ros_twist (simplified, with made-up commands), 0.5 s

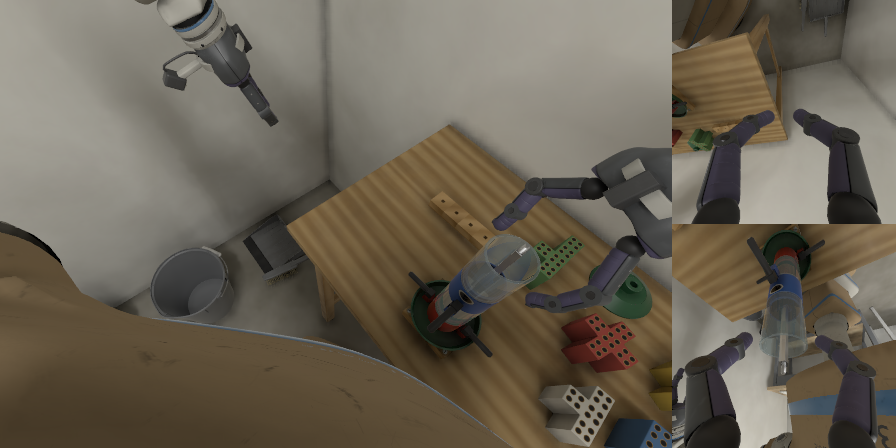R 286 -103 277, -23 40 -89, -86 -50 0, 74, tips 0 -45 146, 0 45 146. L 424 301 232, 26 -22 -94, 64 77 0, 21, tips 0 19 146, 0 -19 146. Base. Head 23 60. Camera 79 28 592, 46 20 -87, 39 -92 0

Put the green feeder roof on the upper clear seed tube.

right_twist: {linear: {x: 0.082, y: -0.142, z: 0.020}, angular: {x: -0.09, y: -0.04, z: -0.36}}
right_gripper: {position: 0.044}
right_thumb: {thumb_x: 0.000, thumb_y: 0.027, thumb_z: -0.002}
right_index: {index_x: 0.000, index_y: -0.034, index_z: -0.002}
left_twist: {linear: {x: 0.000, y: 0.001, z: 0.000}, angular: {x: 0.00, y: 0.00, z: 0.00}}
left_gripper: {position: 0.021}
left_thumb: {thumb_x: 0.000, thumb_y: 0.000, thumb_z: 0.000}
left_index: {index_x: 0.000, index_y: 0.000, index_z: 0.000}
cmd_vel: {linear: {x: 0.000, y: 0.000}, angular: {z: 0.000}}
head: {pan: 0.00, tilt: 0.00}
